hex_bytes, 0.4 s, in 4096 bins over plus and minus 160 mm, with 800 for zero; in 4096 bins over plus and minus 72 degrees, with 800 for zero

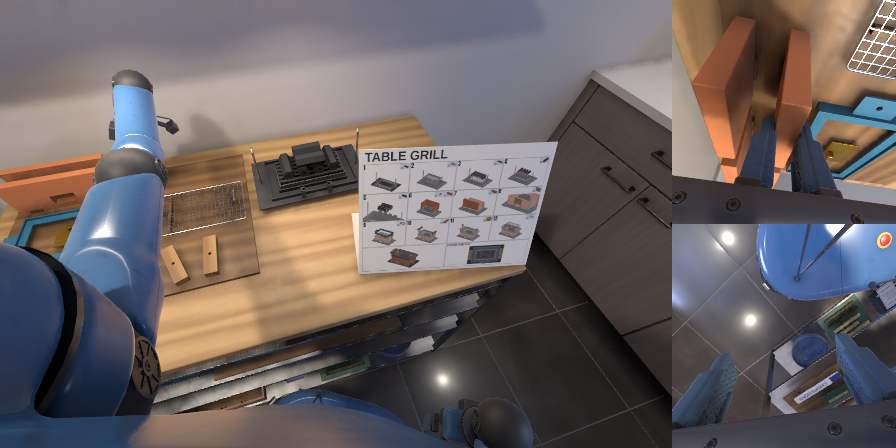R 242 749 16, 0 100 0, -97 0 23, 94. L -558 560 614, -45 88 -14, 28 0 -96, 19. Base. Camera 1529, 0 81 59, 100 0 0

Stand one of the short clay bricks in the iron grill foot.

8008008008008008000007818225E2800800800E5D800800800
